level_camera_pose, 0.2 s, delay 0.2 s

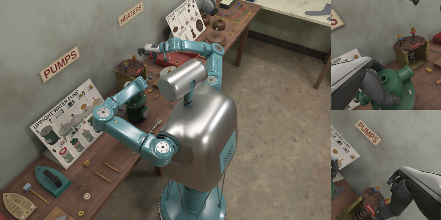R -118 1013 1326, -40 90 15, -85 -43 32, 32, tips 16 14 109, 16 80 109, 6 43 75. L -180 1137 1165, 16 95 27, 85 1 -53, 73, tips 16 -3 124, 21 -90 125, 4 -92 125. Base. Camera 1347, 0 74 67, 100 0 0
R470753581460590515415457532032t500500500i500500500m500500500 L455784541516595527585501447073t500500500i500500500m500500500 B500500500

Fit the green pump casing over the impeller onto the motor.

R470753582460590515415457532033i499500500m501500499 L455785541516595527585501447082t500506500i500494500m500494500
